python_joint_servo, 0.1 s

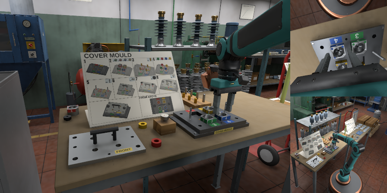R joints 38 -18 125 0 74 -25, 373 -244 65, 0 0 -100, 23 97 0, 55. Base. Camera 36 382 315, 76 -57 -30, -60 -80 1
arm.servo_j([0.662, -0.321, 2.174, 0.000, 1.287, -0.433])
arm.gripper.move(0.055)
base.move(0.000, 0.000, 0.000)

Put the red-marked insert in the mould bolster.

arm.servo_j([0.662, -0.333, 2.103, 0.000, 1.370, -0.433])
